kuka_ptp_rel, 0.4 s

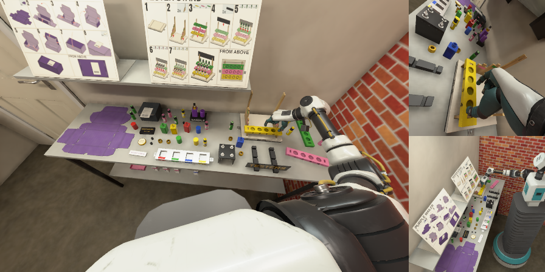R joints 10 56 77 87 -69 -66, 433 -514 104, 9 -4 -100, 67 74 3, 41, tips 15 8 124, 15 85 126, 7 43 74, -10 40 66, -21 39 60. Torso joints 439. Base. Head -14 55. Camera 60 -24 711, 55 -14 -82, -24 -97 0

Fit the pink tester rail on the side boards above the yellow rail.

PTP_REL {A1 -2.22, A2 1.51, A3 1.64, A4 0.67, A5 2.75, A6 2.99}
GRIP(40.8)
